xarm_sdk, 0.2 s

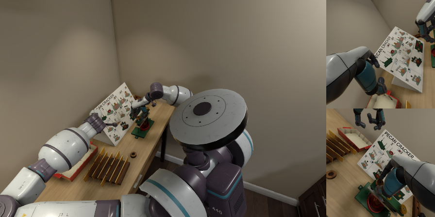R 667 -188 179, 2 0 -100, 80 60 2, 11, tips 22 37 153, 24 80 154, 9 56 79. L 730 80 233, 33 -7 -94, -84 43 -32, 23, tips 24 -28 133, 25 -89 136, 9 -54 93. Base. Camera -61 406 1011, 51 -59 -63, -73 -68 6
right.set_servo_cartesian([667.1, -188.0, 178.5, 179.1, 0.8, 127.2])
right.set_gripper_position(78)
right.move_thumb(21.7, 36.7, 152.6)
right.move_index(23.5, 80.1, 154.1)
right.move_middle(8.8, 55.9, 78.8)
left.set_servo_cartesian([730.3, 79.8, 233.3, -161.0, 4.9, -115.3])
left.set_gripper_position(165)
left.move_thumb(24.1, -27.9, 132.9)
left.move_index(24.8, -88.7, 135.5)
left.move_middle(8.6, -54.3, 92.6)
base.move(0.0, 0.0, 0.0)

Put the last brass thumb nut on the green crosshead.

right.set_servo_cartesian([667.1, -187.9, 175.6, 179.0, 0.9, 127.2])
right.set_gripper_position(0)
right.move_thumb(22.6, 47.5, 149.6)
right.move_index(25.1, 68.8, 151.3)
right.move_middle(8.8, 55.9, 78.7)
left.set_servo_cartesian([730.4, 79.9, 233.3, -161.0, 4.9, -115.3])
left.set_gripper_position(162)
left.move_thumb(24.2, -28.0, 132.9)
left.move_index(24.7, -89.4, 135.4)
left.move_middle(8.6, -54.5, 92.2)
base.move(-0.1, -0.1, 0.0)
